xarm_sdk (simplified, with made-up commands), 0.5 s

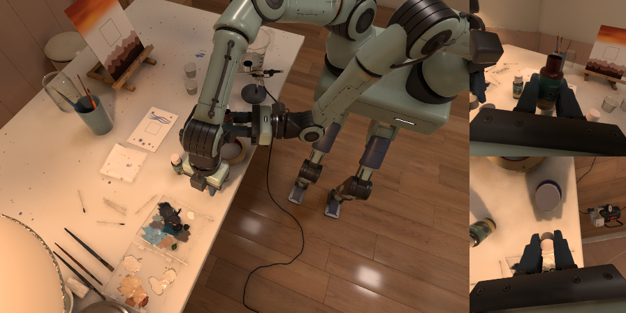R 458 -361 50, 1 -4 -100, 6 100 -3, 22. L 312 -379 132, 35 -94 0, -94 -35 0, 30. Camera 708 -182 713, -47 -20 -86, -39 92 0
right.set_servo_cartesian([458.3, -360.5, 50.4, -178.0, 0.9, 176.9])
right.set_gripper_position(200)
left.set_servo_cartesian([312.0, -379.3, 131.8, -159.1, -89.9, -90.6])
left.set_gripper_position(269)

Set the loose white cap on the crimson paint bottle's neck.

right.set_servo_cartesian([443.6, -362.9, 177.0, -171.3, -2.0, 239.1])
right.set_gripper_position(139)
left.set_servo_cartesian([311.7, -379.2, 131.7, -82.4, -89.9, -167.3])
left.set_gripper_position(217)
